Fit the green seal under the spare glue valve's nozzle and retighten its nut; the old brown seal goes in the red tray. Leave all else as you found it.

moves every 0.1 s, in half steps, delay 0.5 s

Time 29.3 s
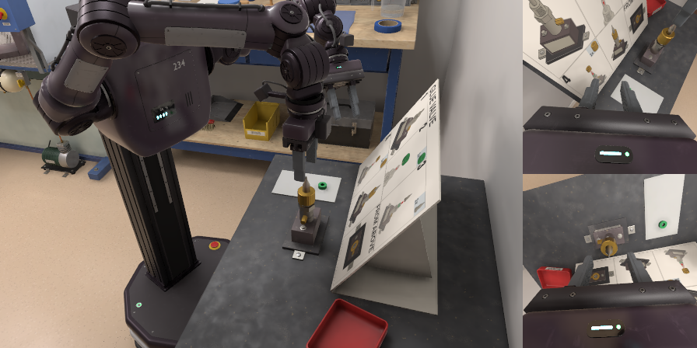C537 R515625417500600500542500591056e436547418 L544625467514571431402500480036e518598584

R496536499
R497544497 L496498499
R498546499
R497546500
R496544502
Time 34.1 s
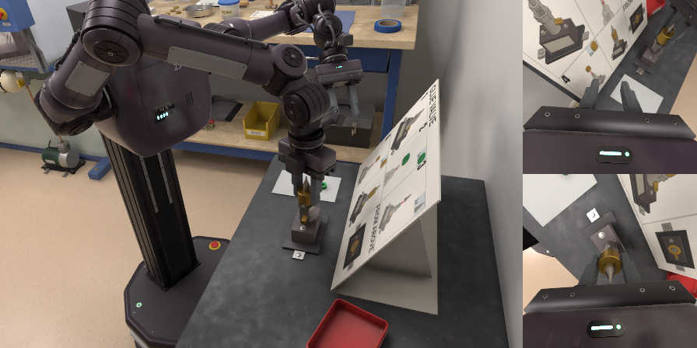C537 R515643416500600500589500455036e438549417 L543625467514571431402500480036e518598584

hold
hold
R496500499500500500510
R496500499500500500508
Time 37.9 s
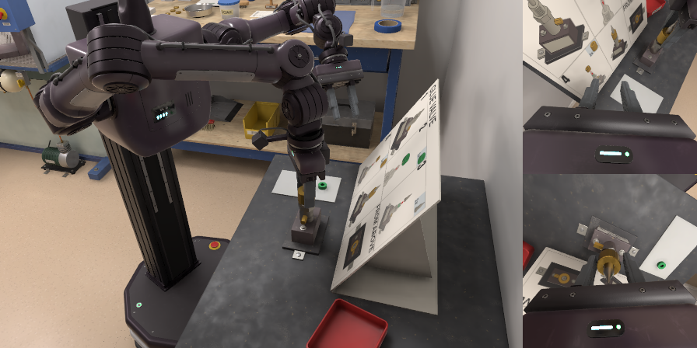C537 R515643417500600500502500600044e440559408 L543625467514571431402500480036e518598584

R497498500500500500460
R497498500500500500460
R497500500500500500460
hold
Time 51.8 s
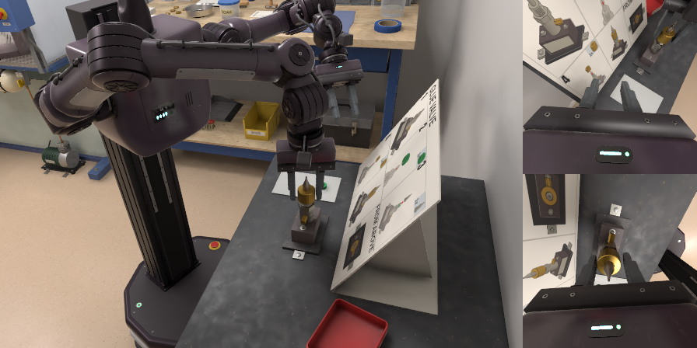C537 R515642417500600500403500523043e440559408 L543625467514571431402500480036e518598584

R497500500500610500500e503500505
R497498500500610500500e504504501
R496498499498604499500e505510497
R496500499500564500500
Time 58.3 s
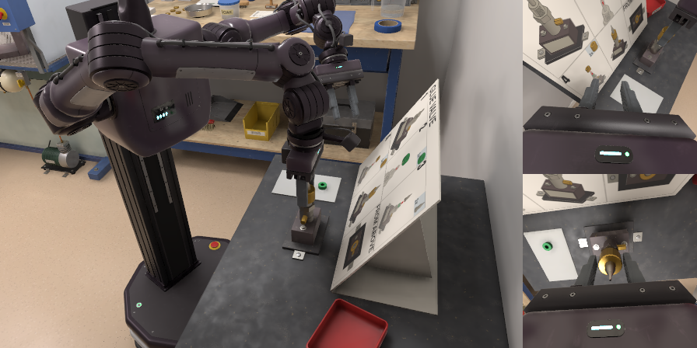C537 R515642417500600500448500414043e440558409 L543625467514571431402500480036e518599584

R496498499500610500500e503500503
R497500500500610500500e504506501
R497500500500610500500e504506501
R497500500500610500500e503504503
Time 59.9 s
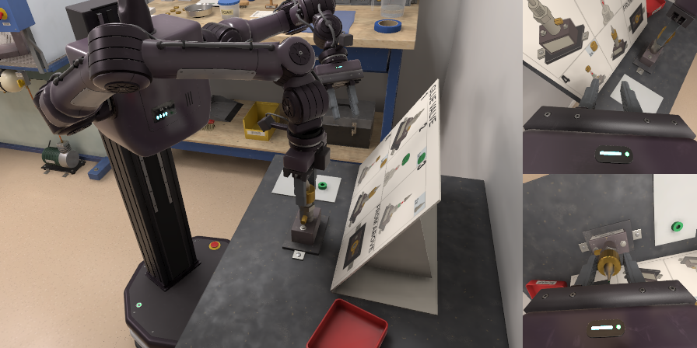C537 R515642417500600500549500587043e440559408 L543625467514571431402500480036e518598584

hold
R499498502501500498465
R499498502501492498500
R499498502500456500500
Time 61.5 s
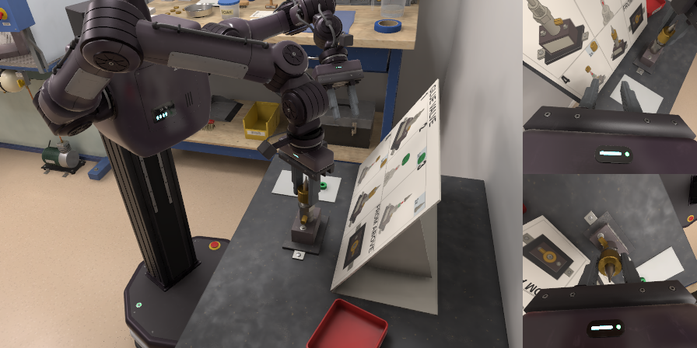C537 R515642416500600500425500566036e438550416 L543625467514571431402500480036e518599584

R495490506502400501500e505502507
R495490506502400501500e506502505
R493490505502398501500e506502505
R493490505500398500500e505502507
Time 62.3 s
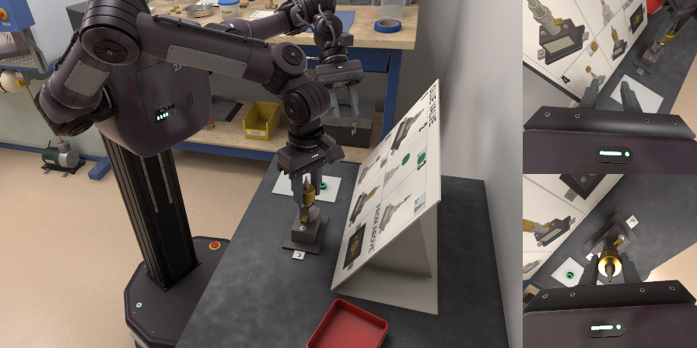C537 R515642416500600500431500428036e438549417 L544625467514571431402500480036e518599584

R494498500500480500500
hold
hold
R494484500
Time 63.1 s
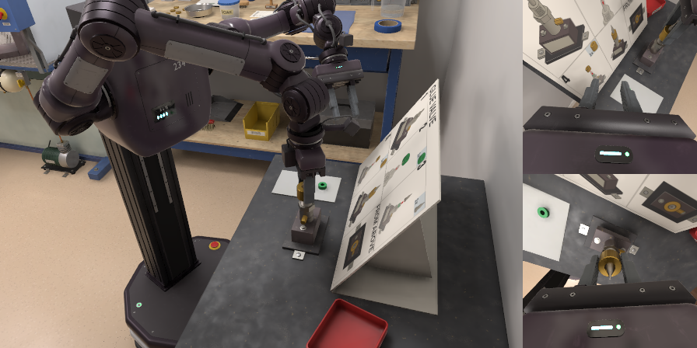C537 R515641417500600500517500401035e437548418 L543625467514571431402500480036e518598584

R495446493
R484462476500502500500
R470482454500506500500 L494498498
R459512437500508500500 L483498480500498500500
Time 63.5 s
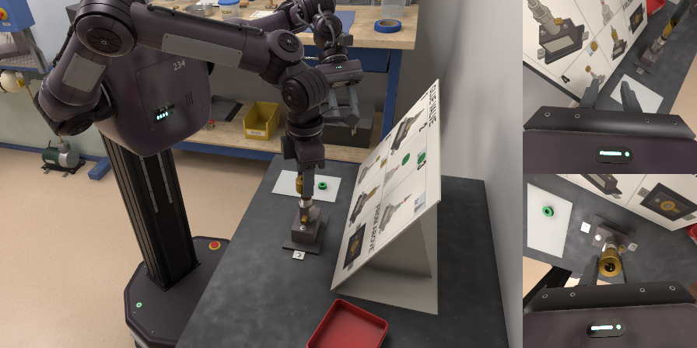C537 R515633417500600500517500401035e435544421 L543625467514571431402500480036e518599584

R455538429500510500500e485524437 L471500460500494500500
R457556427500510500500e490544419 L456502440500492500500
R460566433500510500500e492552420 L445502425498490499500
R462572439500510500500e490558424 L436502418498488499500
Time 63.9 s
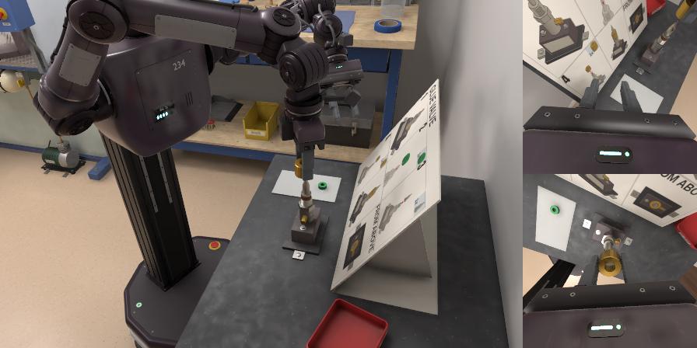C537 R513624413500600500516500401035e431541421 L543625467514571431402500480036e518598584

R464576446500510500500e490560434 L434502416500488500500
R469576453500510500500e493554450 L434502414500490500500
R474574463500510500500e496554458 L434502414497490500500e508432366
R482566475e501548467 L436502418497490500500e519470372
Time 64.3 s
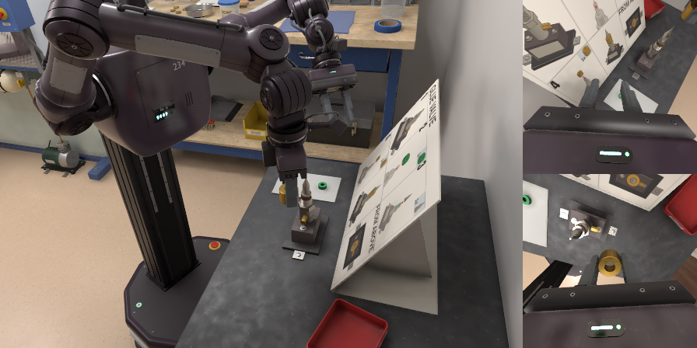C537 R504633398500600500509500400035e427548405 L537626457517571432403500475036e518572577

R490554487 L442502426497490500500e524496382
R495542496 L457500446e518510410
R497532500e508526491 L471498466500496500500e513512441
R497516503e506522492 L486496486e509510468
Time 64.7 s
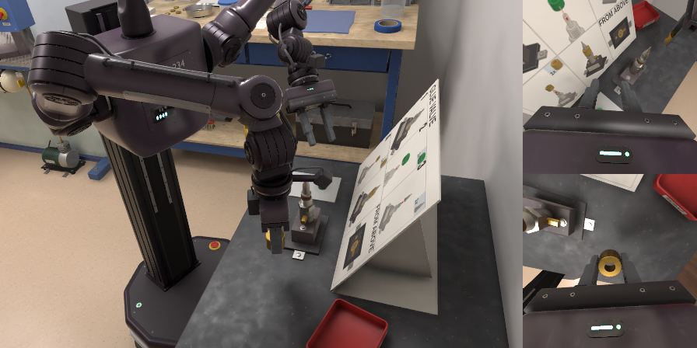C537 R497651386500600500501500400035e424560392 L523627439524571434406501467036e519549550

hold
R497498503 L500498503498500499500
hold
hold
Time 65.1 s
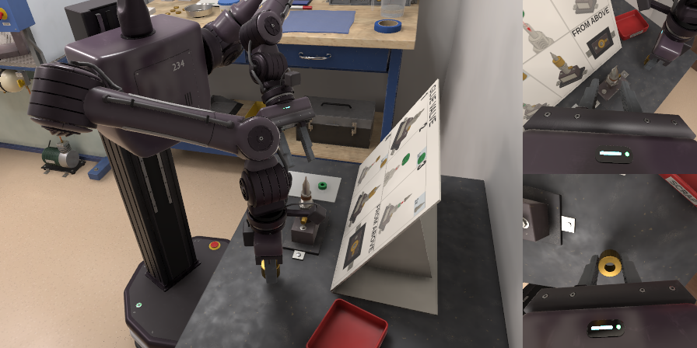C537 R495663383500600500500500400035e424567389 L512628424528571435408500461036e522549531

hold
hold
hold
R497496503 L500498503
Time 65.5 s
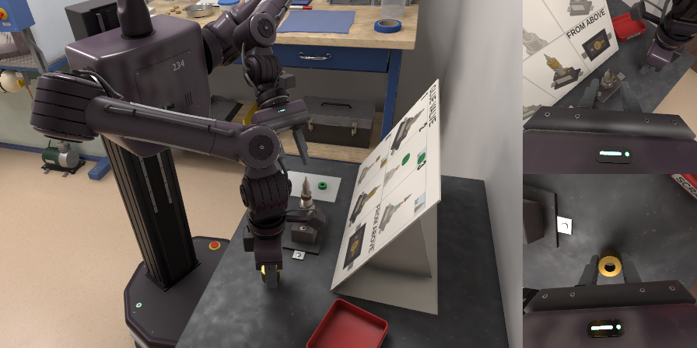C537 R495664383500600500500500400035e424568388 L511627423528571435408500460036e523549530

hold
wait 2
R499506502 L503512490e513516485
R502514501 L508524481e526534472
R503516500500502500500 L512530473e533548467
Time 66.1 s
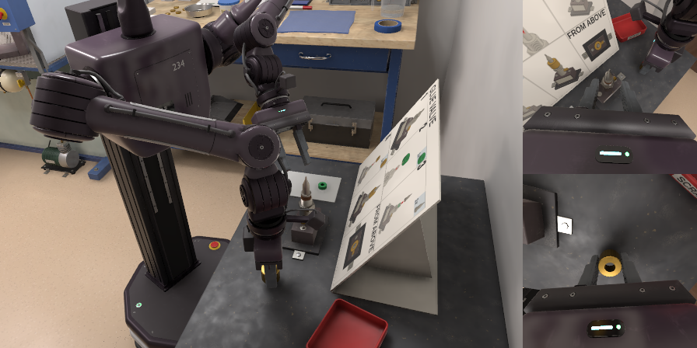C537 R495664384500600500500500400035e424568388 L512627423528571435408500460036e523549530

R503514500 L512530473e533552470
R500508500498500499500 L508526478e526550475
L506520484e521542481
L502510491
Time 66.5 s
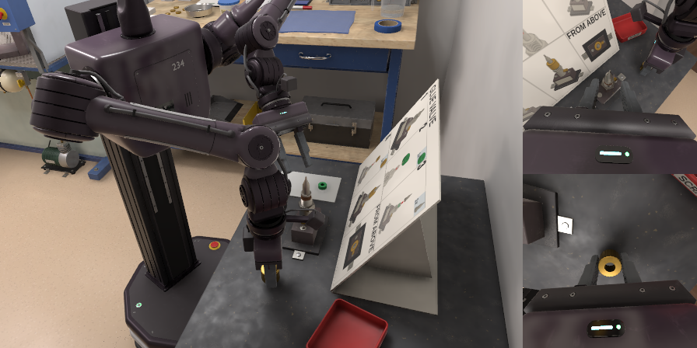C537 R495665384500600500500500400035e425569388 L513630421528571435408500460036e525553527

hold
hold
R499500502500500500519 L499498502499500502476
hold
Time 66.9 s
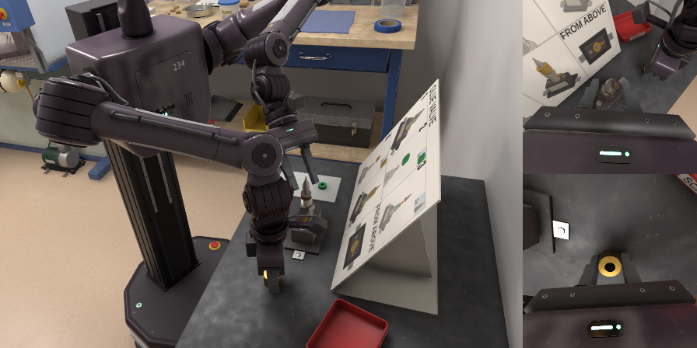C537 R496668383500600500499500400035e425570388 L515636415528571435408500460036e531563522

hold
hold
hold
hold
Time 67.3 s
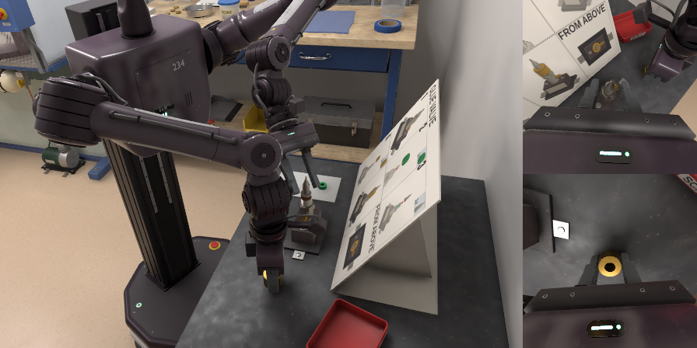C537 R496668383500600500499500400035e425570388 L515636415528571435408500460036e531563522

hold
hold
hold
hold
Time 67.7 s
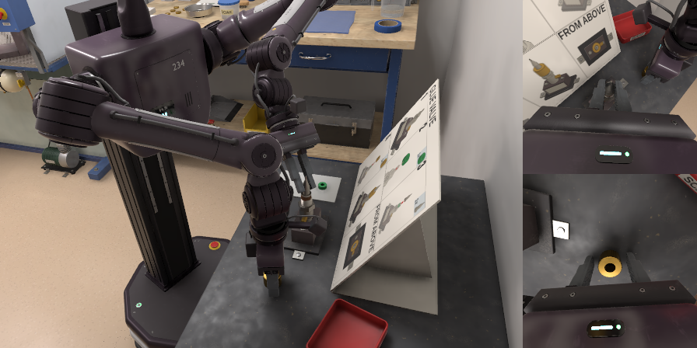C537 R496668383500600500499500400054e426570388 L516636415528571435408499460014e531564522

L497498500
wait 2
R497478503 L497480500
R497456503 L497462503e495492506
R498442506 L499454510e497492519
R501440511500502497494 L508458522500502500500e500496531
R508438528497506482500 L522472545501504498500e507508560
R517438545493510465489 L534486568500508500500e508522593
R521434562492514454500 L540492583500510500500e499524617
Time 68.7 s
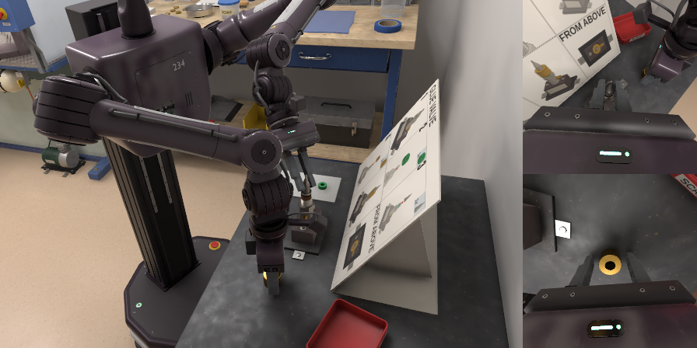C537 R496663383500600500499500400054e425567388 L516633415528571435408500460014e531562523

R525436573493514450485 L544494591500510500500
R525442579493514450500 L545496593500510500500
R527448580494514451500 L546496591500512500500
R525456576496512452500e487494500 L548496590500512500500
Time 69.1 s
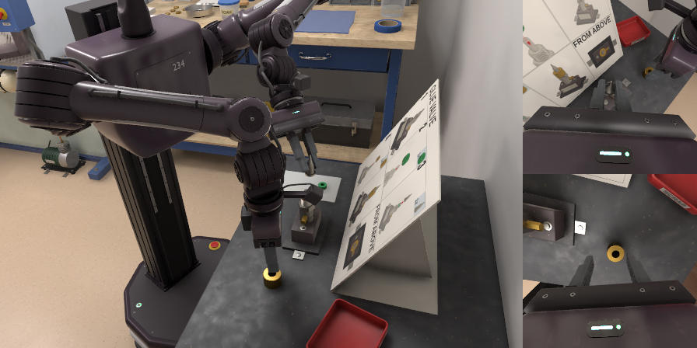C537 R499648390518598495493497400046e416562387 L522626426525571434407500464014e531563537

R522466570498510456500 L546496588500510500500
R513476556500506466500 L543498586503508500500
R506486536500504479500 L538498576503508500500
R503494515501502490500 L529496556500506500500
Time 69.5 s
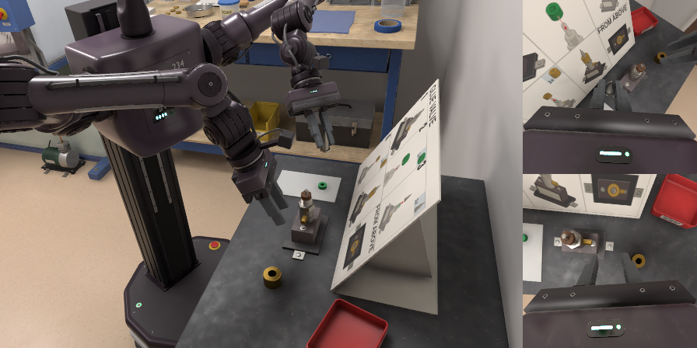C537 R505636408552584486481496402039e405561384 L532625446520570432404500472014e528575565

R499498504 L519496537500504500500
L507498516
hold
hold
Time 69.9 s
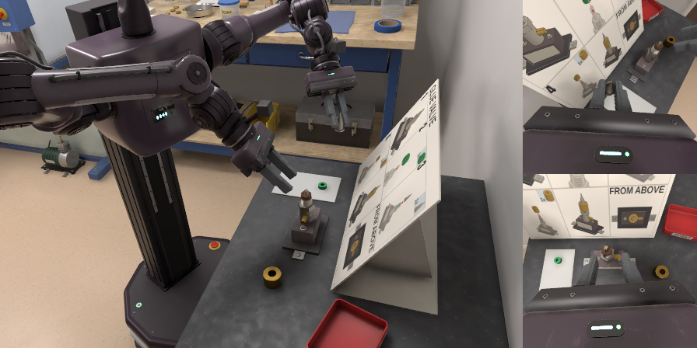C537 R508632418569571483476500403039e406560385 L541625464515570430402500479014e520593582

hold
R510510498 L499498502
R521520494
R526526491
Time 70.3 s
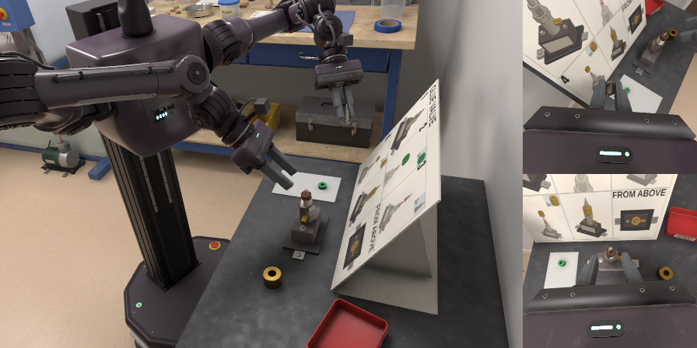C537 R508632418569570483476500403039e406560385 L543625467514570430402500480014e517597585

R526526491
R521522494
R517518496
R510508498
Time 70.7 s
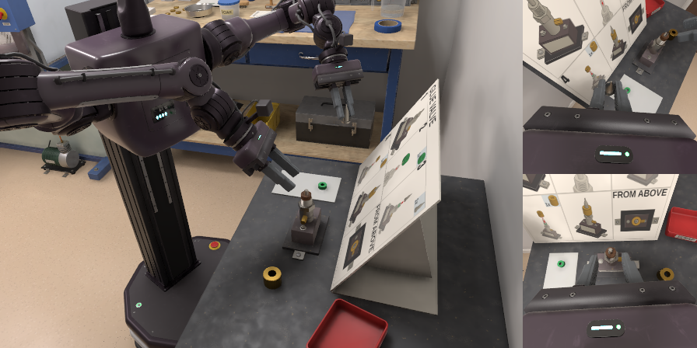C537 R511634418569571483476500403039e408561385 L543625467514571430402500480014e517597585

hold
hold
R496500499498500499479
hold
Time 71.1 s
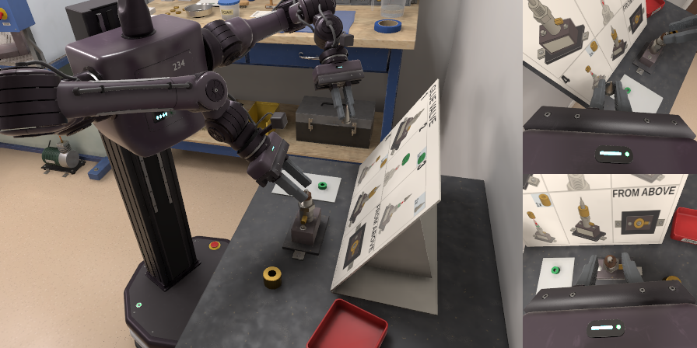C537 R516639416569571483476500403039e413564385 L543625467514571431402500480014e517597585

hold
R497498500
hold
hold
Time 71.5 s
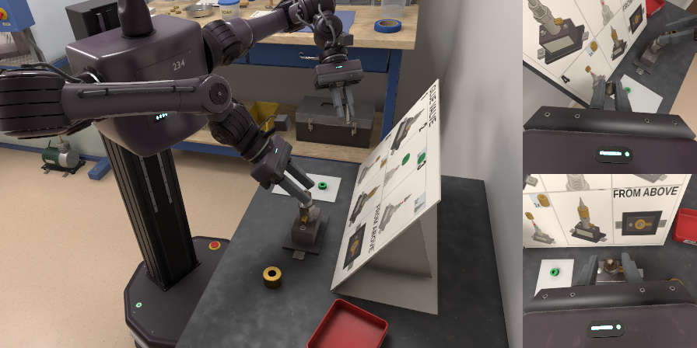C537 R517640416569570483476500403039e413564385 L543625467514571430402500480014e517597585

hold
hold
hold
hold
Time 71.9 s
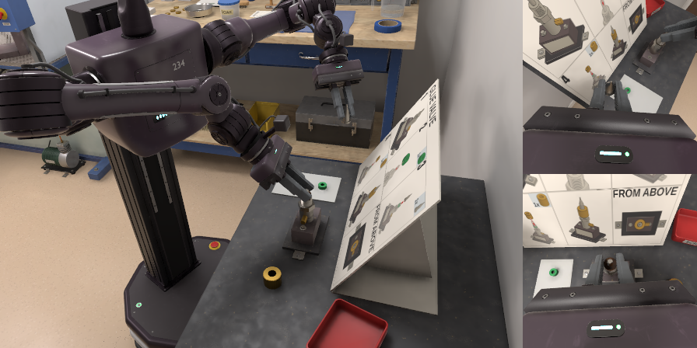C537 R517640416569570482476499403021e413564385 L543625467514571431402500480014e517597585

R496498499
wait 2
R496480499e496488505
R497462497e489480507
R496454492501502498500
R500460479500504500500
R506484453500508500500
R510512425498512499500
R512528405500516497500
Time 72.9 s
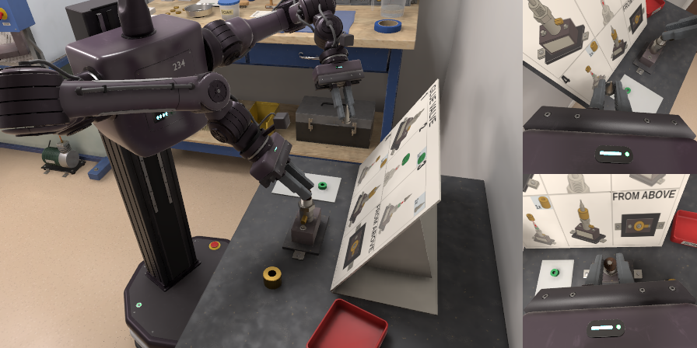C537 R517636416569570483476500403021e412562385 L544625467514571431402500480014e517597585

R512530398498518496500e493524484
R511530397498516496500e497524487
R512530398498516496500e497526487
R512532398498518496500
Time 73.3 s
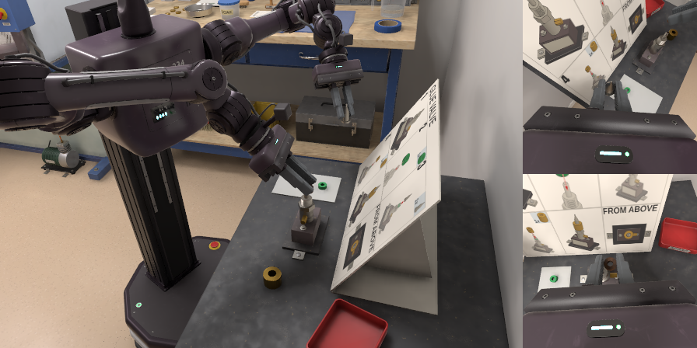C537 R518633406568570478470499405021e409563384 L543625467514571430402500480014e517597585

R511532397498518496500
R511532397498516496500
R512532398498516496500
R510530407498516496500
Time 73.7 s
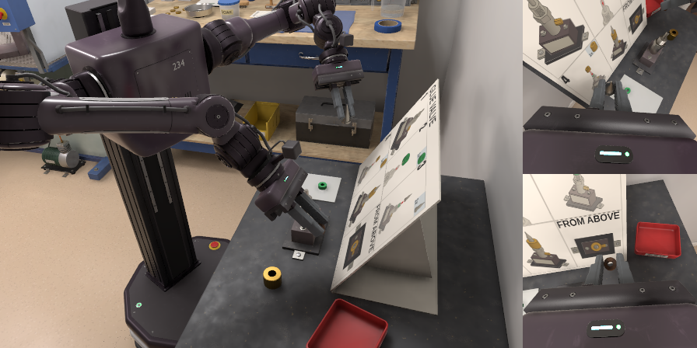C537 R521640383566568469458500409021e407568381 L543625467514571431402500480014e517597585

R509530421498514496500
R504532451498508496500e520520501
R500530482498504499500
R498516496
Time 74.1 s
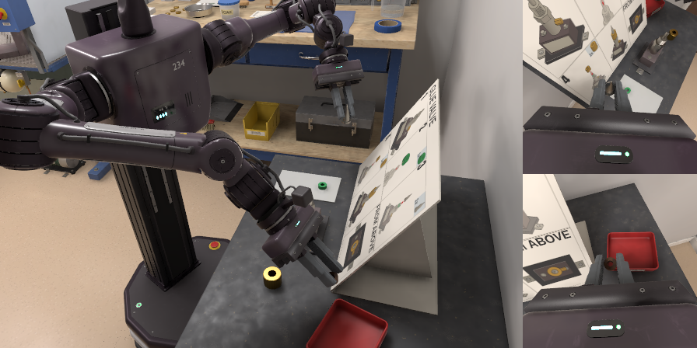C537 R525647360563566460447500415021e409575379 L543625467514571431402500480014e517597585

R497504500
hold
hold
R500512500
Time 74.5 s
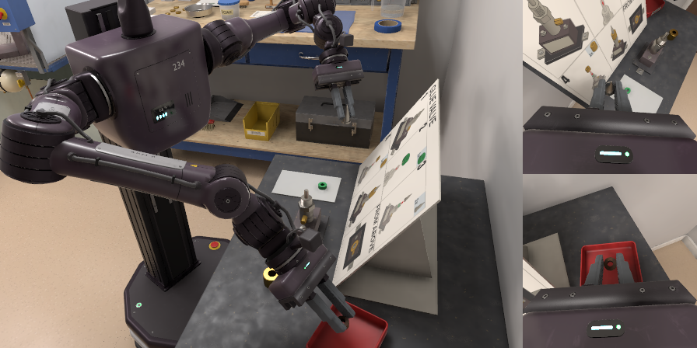C537 R526655348561565455441500419021e413579379 L543625467514571431402500480014e517597585

R504524501
R506530500 L497498500
R506530500500498497500
R503526500
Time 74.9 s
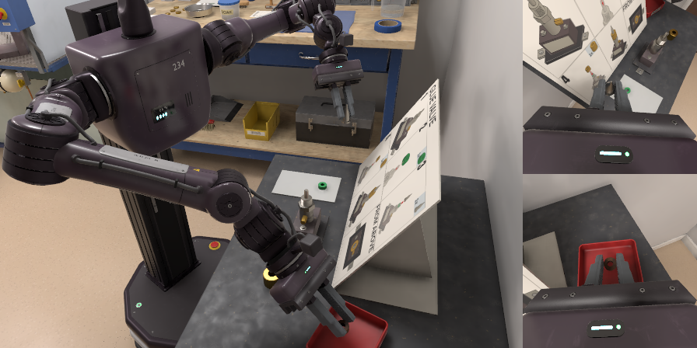C537 R526655348561565455441500419021e413580379 L543625467514571430402500480014e517597585

R502520501500500500515
R500510500500500500500
hold
hold
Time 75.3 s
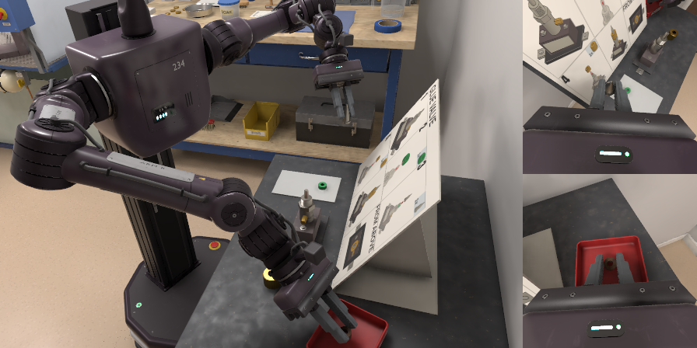C537 R528662348562564455441500419021e416583379 L543625467514571431402500480014e517597585

hold
hold
hold
hold
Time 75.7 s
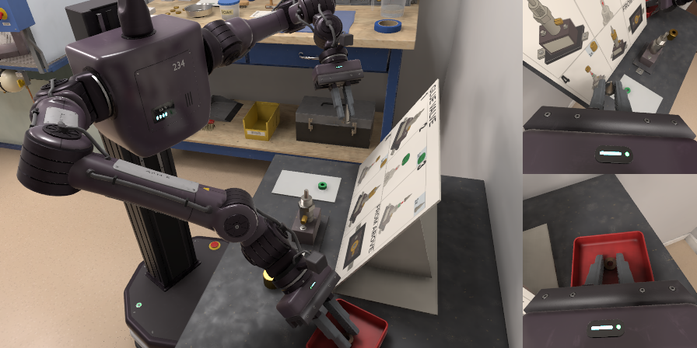C537 R528665348562564455441500419021e417585379 L543625467514571431402500480014e517597585

R493478505
R489454509
R487438518500498500500
R488436529502496501500
R492432550502492501500e489460507
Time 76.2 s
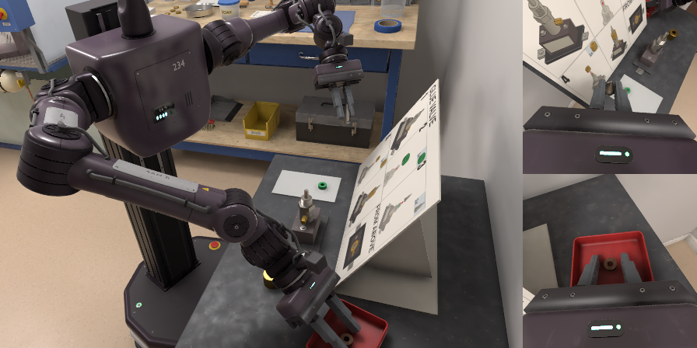C537 R528665348562564455441500419036e417585379 L543625467514571430402500480014e517597585

R493432570502488504500
R496430580502486504500
R496430583502486504500
R496436586502486504500
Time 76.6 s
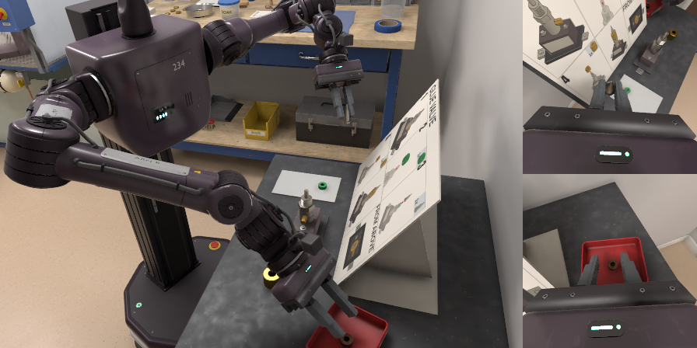C537 R526651353563565457443500418036e412579378 L543625467514571430402500480014e517597585

R494444591500486506500
R494456597500486506500
R495468603502486504500e516470521
R495480605503486503500e520474522
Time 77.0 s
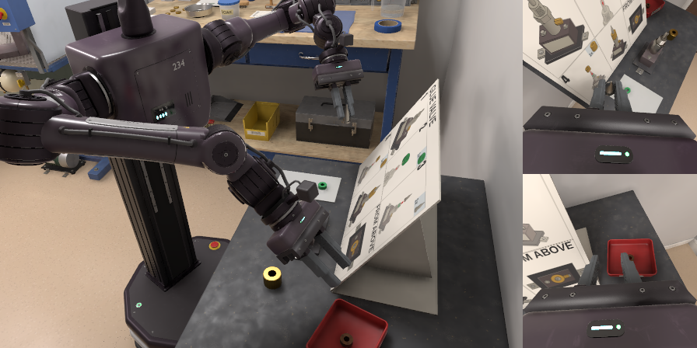C537 R526638369565567463451500413036e409570381 L543625467514571430402500480014e517597585

R494490607502484501500
R492500606500484503500
R494506607500486503503
R494518604502486504500
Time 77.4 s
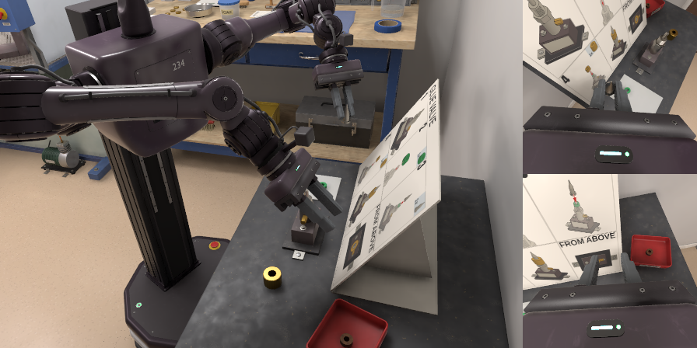C537 R525628390566569471461499408036e411563385 L543625467514571431402500480014e517597585

R495530603503484503500
R494544597502484501500e548506524
R494554591502484501503e551510527
R493564586502486501500
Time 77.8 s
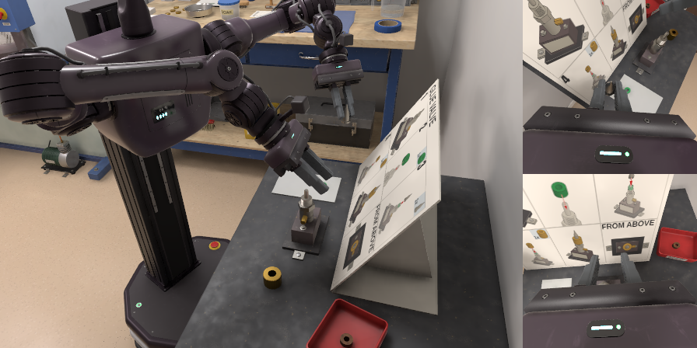C537 R525628414568571479471499404036e417559389 L543625467514571431402500480014e517597585

R493566580500486500500
R494562576500486500500
R494556566502488501500
R494540547502492501500
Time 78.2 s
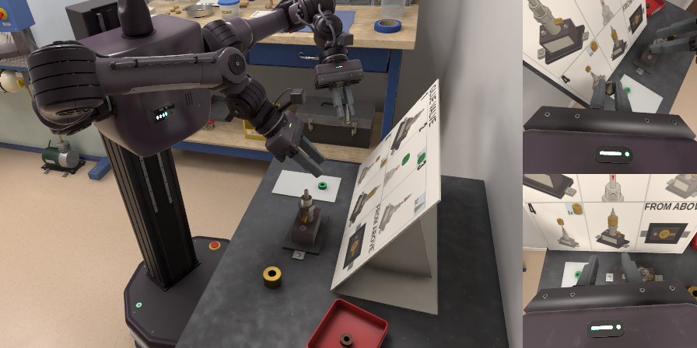C537 R524637435568572488483499401039e427560394 L543625467514571431402500480014e517597585

R494522529500494500500
R497508513
R497502503
hold
